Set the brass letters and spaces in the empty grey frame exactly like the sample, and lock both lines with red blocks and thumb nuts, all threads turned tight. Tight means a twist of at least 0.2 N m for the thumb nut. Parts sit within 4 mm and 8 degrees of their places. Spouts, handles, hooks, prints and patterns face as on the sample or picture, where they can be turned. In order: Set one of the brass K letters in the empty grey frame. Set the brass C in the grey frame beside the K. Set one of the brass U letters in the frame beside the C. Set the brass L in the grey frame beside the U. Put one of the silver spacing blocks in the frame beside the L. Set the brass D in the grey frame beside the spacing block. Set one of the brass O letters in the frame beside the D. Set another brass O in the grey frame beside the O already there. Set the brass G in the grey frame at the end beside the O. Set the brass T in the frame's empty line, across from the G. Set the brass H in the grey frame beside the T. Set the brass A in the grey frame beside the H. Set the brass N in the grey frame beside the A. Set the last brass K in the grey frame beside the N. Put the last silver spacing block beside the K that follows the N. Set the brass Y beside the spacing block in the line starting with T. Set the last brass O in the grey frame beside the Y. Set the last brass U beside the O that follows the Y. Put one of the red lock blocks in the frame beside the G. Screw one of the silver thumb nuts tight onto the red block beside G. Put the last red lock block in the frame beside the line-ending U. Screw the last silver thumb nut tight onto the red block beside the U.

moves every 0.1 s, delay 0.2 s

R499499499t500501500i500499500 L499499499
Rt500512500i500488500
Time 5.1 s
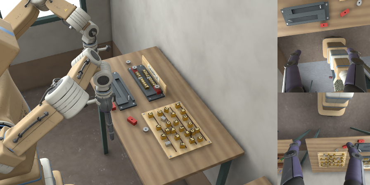C543 R469743470500600500467500594126t500426646i500574647e450662418 L447752553500600500533500406126t500575646i500426647e398669574

hold
Rt500510499i500490499
Rt500507499i500490499
Rt500506500i500489500
Rt500505500i500488500
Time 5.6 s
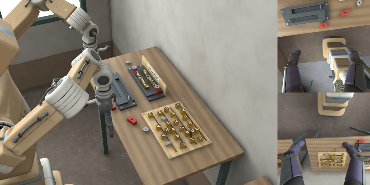C543 R469743470500600500467500594105t500439646i500560647e450662418 L447752553500600500533500406126t500575646i500426647e398669574

Rt500506500i500488500
Rt500507500i500488500
Rt500508500i500488500
Rt500508500i500488500
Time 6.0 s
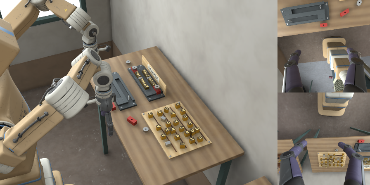C543 R469743470500600500467500594083t500447646i500546647e450662418 L447752553500600500533500406126t500575646i500426647e398669574

Rt500508500i500488500
Rt500508500i500488500
Rt500509500i500489500
Rt500512500i500495500
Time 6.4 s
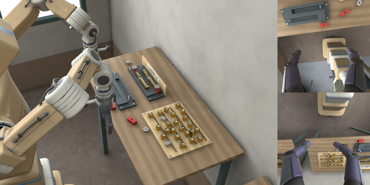C543 R469743470500600500467500594058t500457646i500532647e450662418 L447752553500600500533500406126t500575646i500426647e398669574

Rt500512500i500496500
Rt500512500
Rt500502499i500493498
Rt500510497i500481494
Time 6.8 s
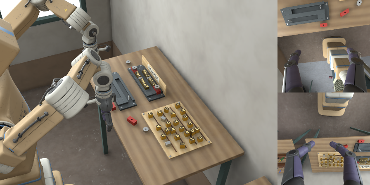C543 R469743470500600500467500594036t500471646i500524647e450662418 L447752553500600500533500406126t500575646i500426647e398669574

Rt500505499i500494499
Rt500512497i500488496
Rt500498502i500511503
hold
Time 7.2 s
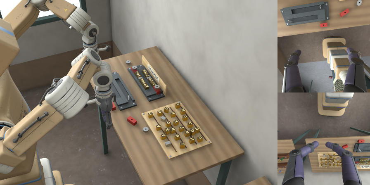C543 R469743470500600500467500594016t500480644i500512644e450662418 L447752553500600500533500406126t500575646i500426647e398669574

hold
hold
hold
hold
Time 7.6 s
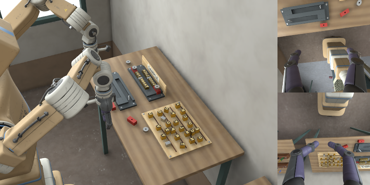C543 R469743470500600500467500594027t500478646i500521646e450662418 L447752553500600500533500406126t500575646i500426647e398669574

R498498499
R497498498
R498498498
hold
hold
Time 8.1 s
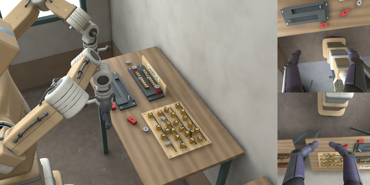C543 R469743470500600500467500594028t500477646i500522646e450662418 L447752553500600500533500406126t500575646i500426647e398669574

hold
R498496499e505504502 L498495499
R498488500e512506502 L498488499e504498503
R499481499e514502502 L499481499e506496505
R499478499e509493502 L499478500e507493504
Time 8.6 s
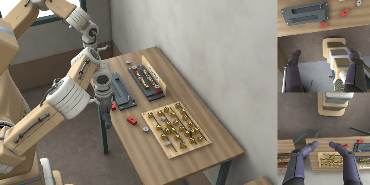C543 R468741470500600500467500594028t500477646i500522646e452663418 L447750553500600500533500406126t500575646i500426647e398668575

R499480499e503486503 L499480500e506492503
R499485499e501488503 L498485499e506496502
Re500495502 Le505501500
hold
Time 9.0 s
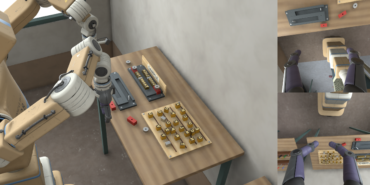C543 R469733470500600500467500594028t500477646i500522646e454658418 L447742553500600500533500406126t500575646i500426647e400665577

hold
hold
hold
R498499499 B501501501
B504503508
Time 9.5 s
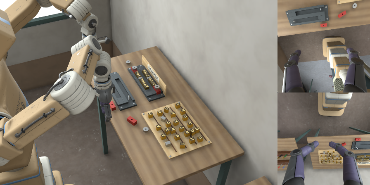C543 R469733470500600500467500594028t500477646i500522646e454658418 L447742553500600500533500406126t500575646i500426647e400666577

B509508520
B515513532
B521519544
B526523555
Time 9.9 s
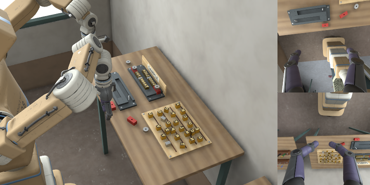C543 R470733476500600500463500593028t500477646i500522646e459658427 L445742558500600500537500407126t500575646i500426647e397666583

B529527563
B532530569
B534532574
B535533576
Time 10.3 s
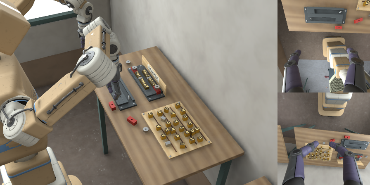C543 R475733508500600500448500585028t500477646i500522646e472658460 L436742585500600500552500415126t500575646i500426647e382666602

B536534578
B535533576
B533531571
B531528566
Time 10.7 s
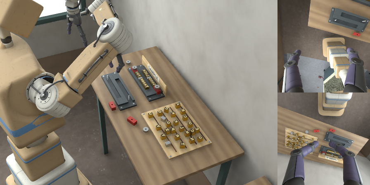C543 R471733551500600500430500571028t500477646i500522646e480658503 L416742617500600500570500429126t500575646i500426647e360665621

B527525558
B523521549
B518516537
B512511526
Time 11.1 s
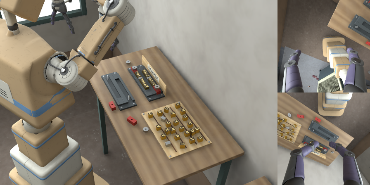C543 R461733585500600500418500557028t500477646i500522646e480658537 L394742640500600500582500443126t500575646i500426647e340665632

B506505513
hold
hold
hold
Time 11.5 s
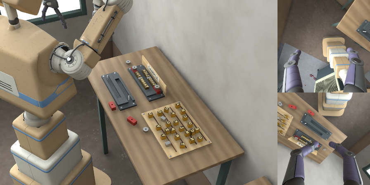C543 R456732596500600500414500551028t500477646i500522646e479658547 L386742646500600500586500449126t500575646i500426647e335665634

hold
hold
hold
hold
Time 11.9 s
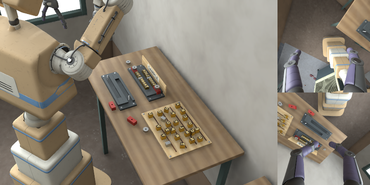C543 R456733596500600500414500551028t500477646i500522646e478658547 L386742646500600500586500449126t500575646i500426647e335665634

L498498498
L491499498e494497500
L483499497e485493499
L472499496e474490498
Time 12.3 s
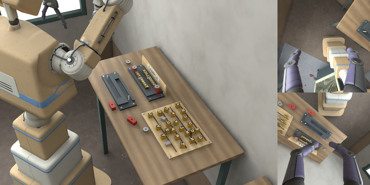C543 R456733596500600500414500551028t500477646i500522646e478658547 L386742646500600500586500449126t500575646i500426647e334665634

L464498495e467488497
L461498494e465488495
L462499494e466490493
L466499495e471495494
